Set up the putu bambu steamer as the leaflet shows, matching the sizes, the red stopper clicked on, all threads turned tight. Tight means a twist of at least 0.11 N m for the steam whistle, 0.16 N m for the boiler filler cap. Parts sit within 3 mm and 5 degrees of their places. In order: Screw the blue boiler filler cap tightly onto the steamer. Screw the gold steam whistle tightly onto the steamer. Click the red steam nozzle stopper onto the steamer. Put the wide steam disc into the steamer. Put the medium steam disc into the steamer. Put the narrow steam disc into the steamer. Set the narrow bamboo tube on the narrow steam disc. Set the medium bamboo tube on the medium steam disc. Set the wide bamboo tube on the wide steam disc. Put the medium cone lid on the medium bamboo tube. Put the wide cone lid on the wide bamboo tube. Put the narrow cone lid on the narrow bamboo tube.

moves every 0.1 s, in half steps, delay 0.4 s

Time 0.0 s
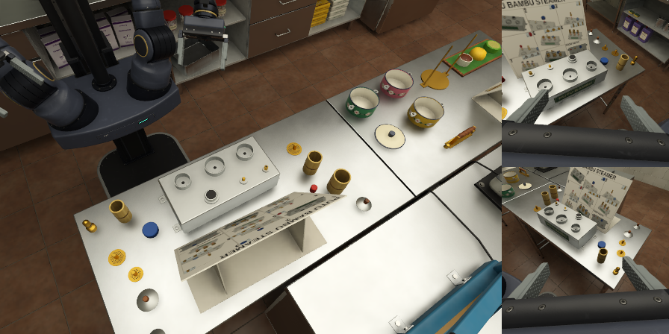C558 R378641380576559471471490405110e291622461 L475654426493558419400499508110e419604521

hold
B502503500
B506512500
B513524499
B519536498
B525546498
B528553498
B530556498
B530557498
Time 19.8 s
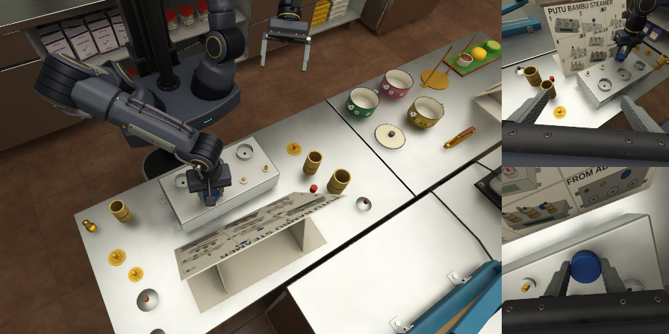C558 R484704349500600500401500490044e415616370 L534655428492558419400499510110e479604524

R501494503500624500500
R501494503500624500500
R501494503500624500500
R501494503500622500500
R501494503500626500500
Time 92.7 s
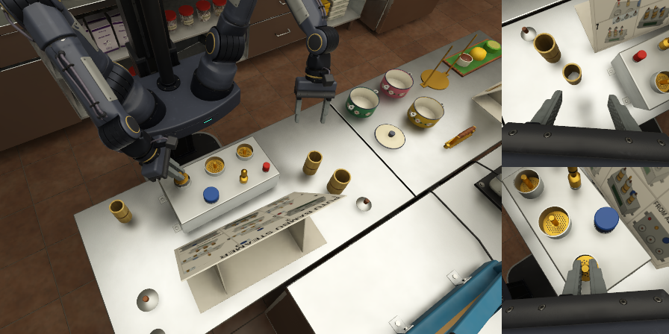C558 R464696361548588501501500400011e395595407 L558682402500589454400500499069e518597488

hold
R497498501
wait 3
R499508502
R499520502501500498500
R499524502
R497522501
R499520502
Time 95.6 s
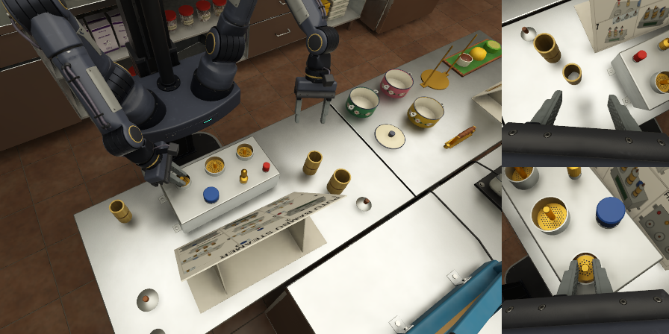C558 R463702361549587501502500400021e398596404 L558682402500589454400500499069e518597489

R371506461503538506500
R372518459502538505500
R381528459500536504500
R392536463500534504500e495502504
R427536471499522502500e518496487
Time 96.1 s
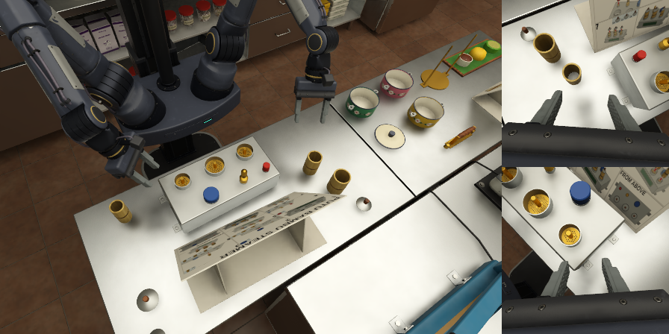C558 R441690355544589491480500402056e376598415 L557682402500589454400500499069e518597488

R464532482499510502500
R485522490
hold
hold
hold
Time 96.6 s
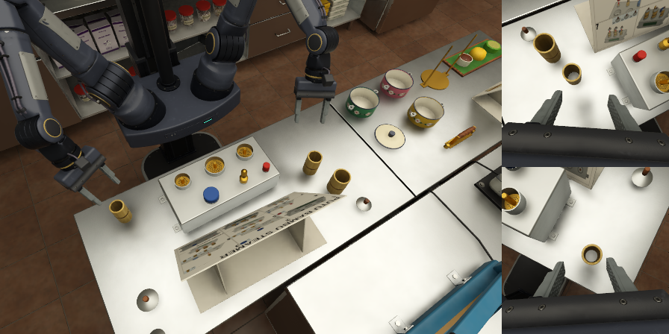C558 R414697345538590480453501412062e372599418 L557682402500589454400500499069e518597488

hold
hold
R500498504
hold
hold
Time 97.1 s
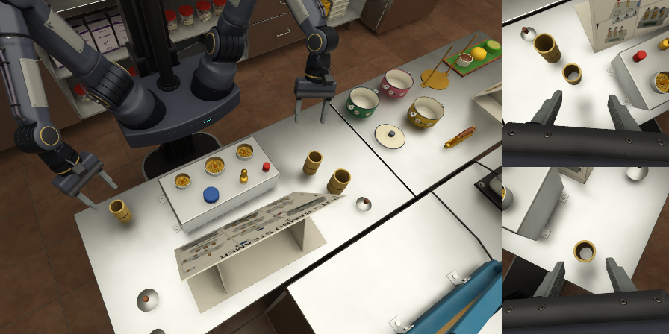C558 R412699344537591479451500413062e377598416 L557682402500589454400500499069e518597488

R501500503
hold
R502502501
R509520496
R517542489
R525562484
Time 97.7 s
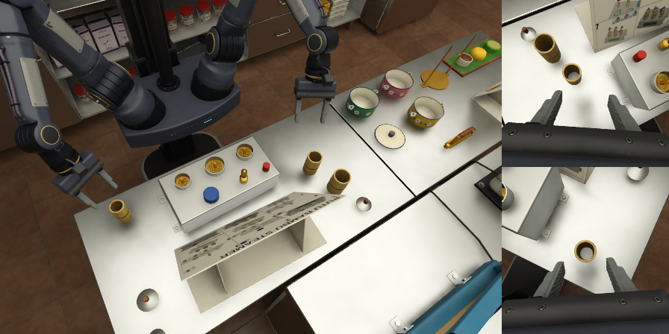C558 R412699344537591479451500413062e376598416 L557682402500589454400500499069e518597488

R525566484
R520556488
R512534495
R506514501 L498498504
R502504501
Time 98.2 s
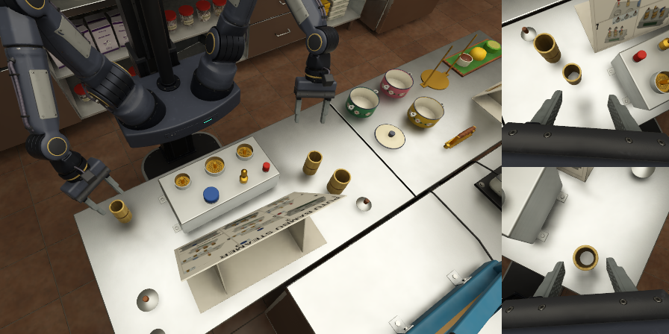C558 R416707342537591479451500413062e389596407 L557682402501589454400500499069e518597488

hold
R499498502500500500469
hold
hold
hold
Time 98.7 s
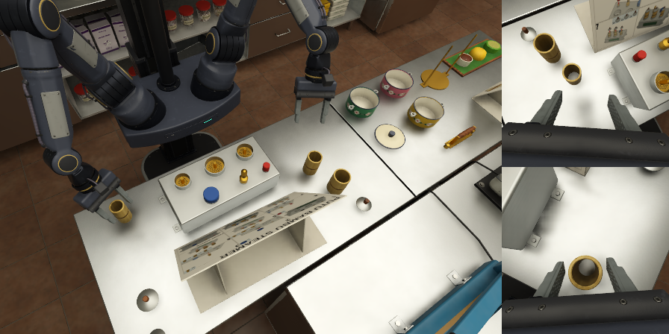C558 R419716340537591479451500413062e396599397 L557682402500589454400500499069e518597489

hold
hold
hold
hold
hold
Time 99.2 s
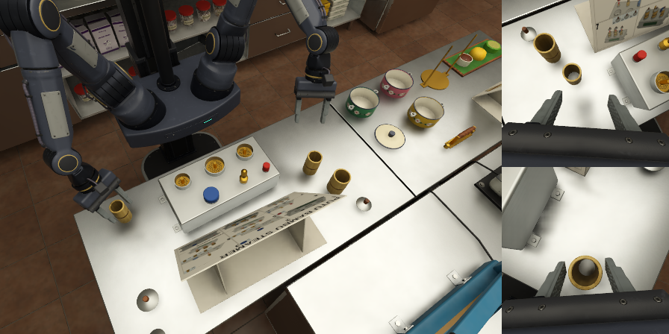C558 R419716340537591479451500413051e396599397 L557682402500589454400500499069e518597489

hold
R499482502
R503458504500498500500
R522430510500496500500
R541414520500492500500
R563416530500490500500
R576428537500490500500
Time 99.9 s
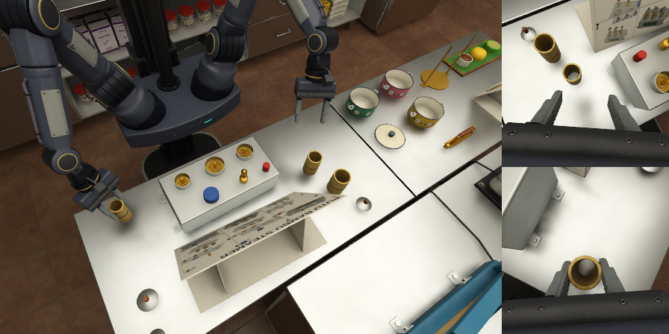C558 R419714340537591479451500413041e396598398 L557682402500589454400500499069e518597489

R589438542500490500500
R590444543500490500500
R594452545500490500500
R596456546500490500500
R594466545501490498500
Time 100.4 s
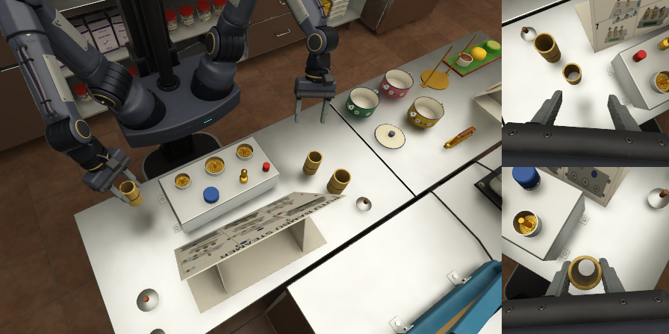C558 R433694346538591482458500409041e382597413 L557682402500589454400500499069e518597488

R585478540501492498500
R560496528e548488504
R532510517
R511510509
hold
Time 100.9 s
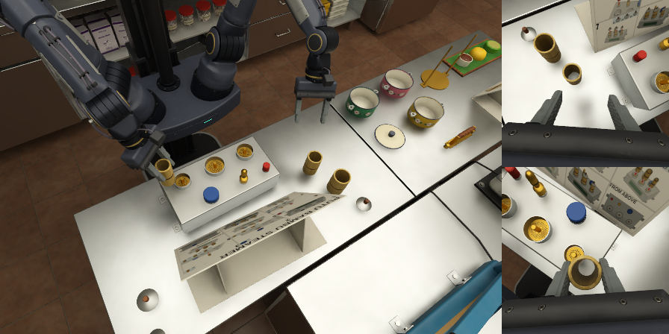C558 R458684357539591486466500406041e381596414 L558682402500589454400500499069e518597488

hold
hold
hold
R497500501500498500500
R496500500
hold
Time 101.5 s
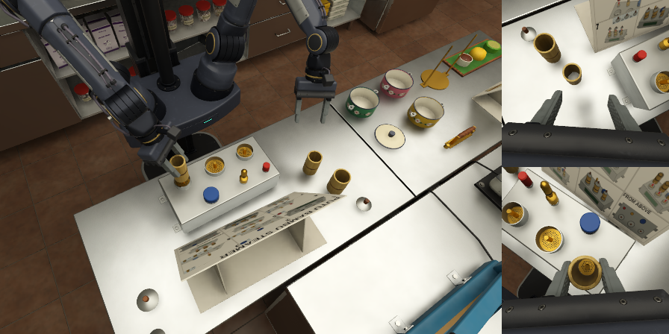C558 R464685360540591486467500406041e389595414 L557682402500589454400500499069e518597489

hold
hold
R499514502
R499530502498502499500
R499534502
R498528504
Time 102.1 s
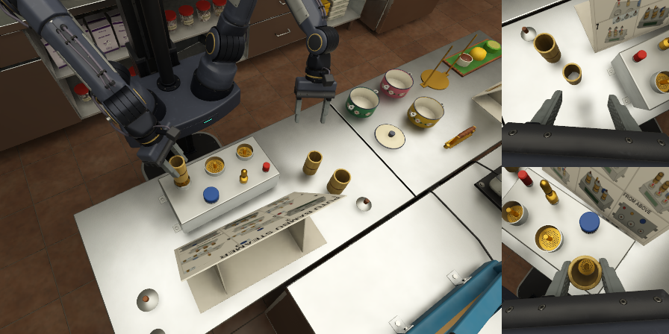C558 R464685360540591486468500405041e389595414 L558682402500589454400500499069e518597489

R499520502
R499520502
R497512501
hold
hold
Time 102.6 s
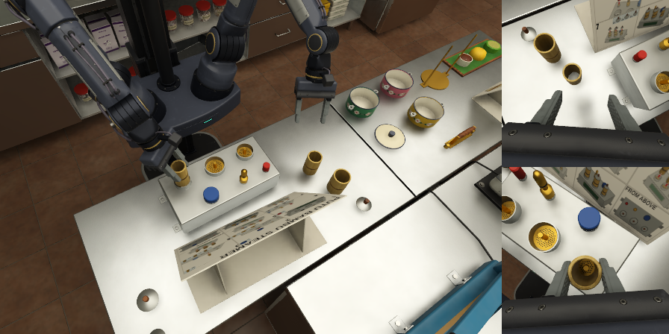C558 R464692360540590485467499406041e394594414 L558682402500589454400500499069e518597488

R499498502
hold
hold
R499498502
R501498503
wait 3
R497498501500500500515
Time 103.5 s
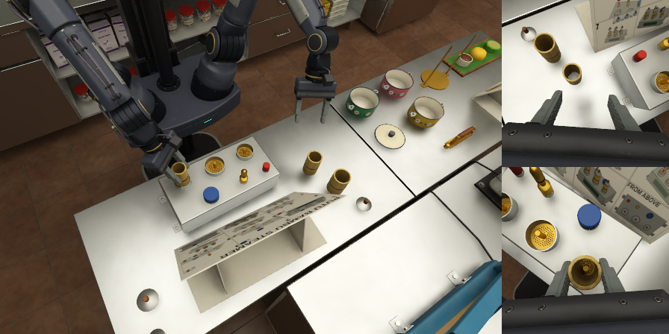C558 R464694360540590485467499406041e396594413 L558682402500589454400500499069e518597489

hold
hold
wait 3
R499496502 L500502500
R499480502 L514514492
R498460499500502500500 L529532480500498500500
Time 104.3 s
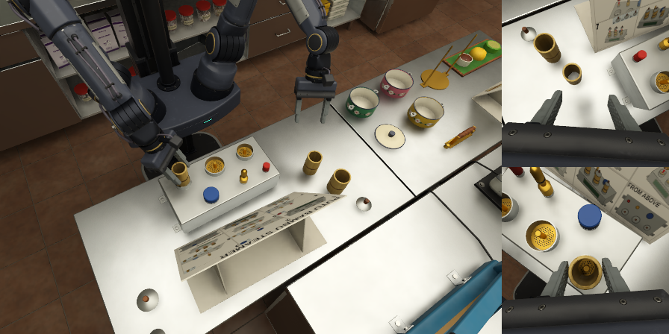C558 R464694360540591486467499406056e396594413 L558682402500589454400500499069e518597489

R496432486501508498500 L538558468
R491420467499516497478 L536576463
R481438435497528494500 L524570470
R475474409497536494500 L510548478
R473502400497536494500 L500522491
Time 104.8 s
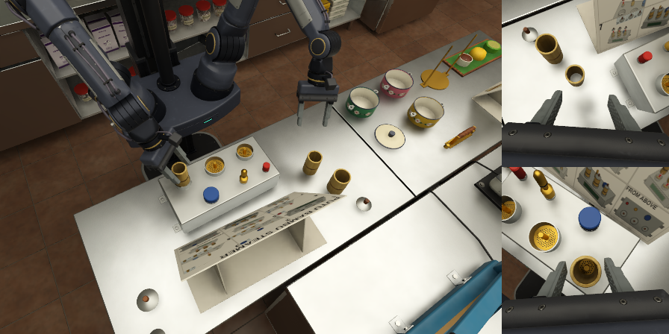C558 R464688360540591485466500406056e390594414 L562687399501589454400500498069e522598480

R478514408495532493500
R482516433497522494500
R488512459497510496500
R493504480
hold
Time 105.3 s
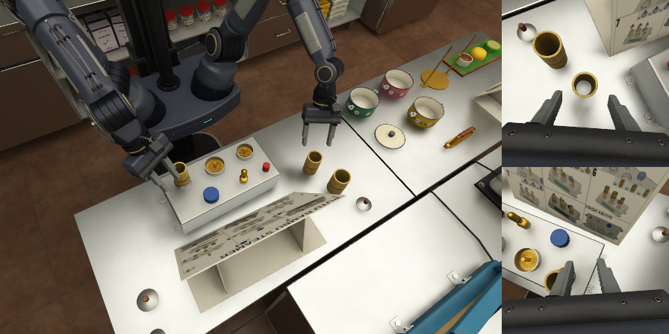C558 R460679343539588475445500416034e393594414 L566700393501589454400500498069e528602471

hold
hold
L500520488
L501542478
R499500502 L501562469
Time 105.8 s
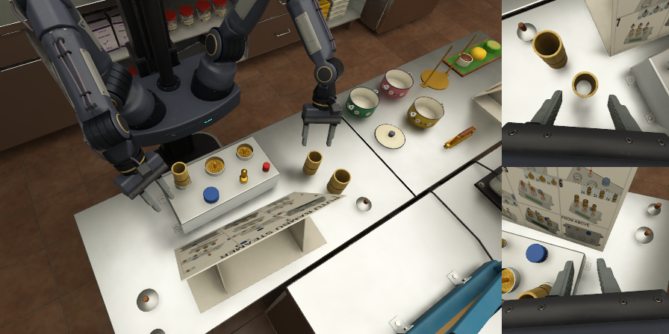C558 R457681332539587469437501422034e399594410 L566700393501589454400500498069e528601471

L501564469
L500552475
L498534483
L498514492
hold
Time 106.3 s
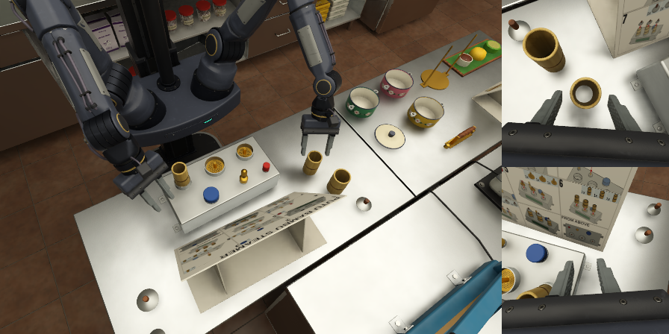C558 R457682332539587469437501422034e399594410 L566709388500589455400500498069e532605465

hold
L499500502500500500470
hold
L499498502
hold
hold
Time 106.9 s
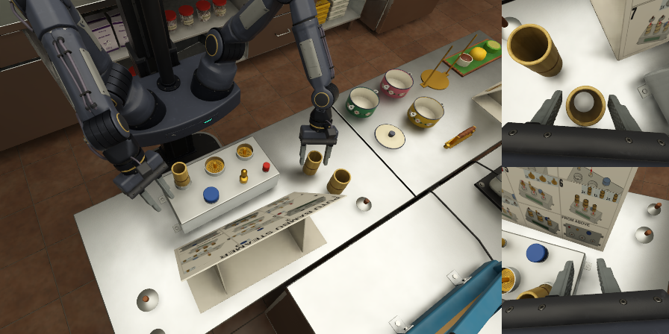C558 R457681332539587469437501422034e399594410 L566716385501589454400500498069e535609459

hold
hold
hold
hold
hold
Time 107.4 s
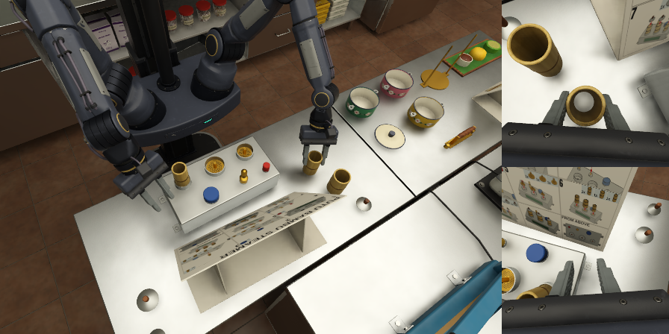C558 R457681332539587469437500422034e399594410 L566716385501589454400500498048e535609459

L497478501
L492452502500502500500
L467424502501508498500
L437412502501514498500
L409414503500518500500
L397428505502520501500
L388440505502522501500
L383450504500522500500
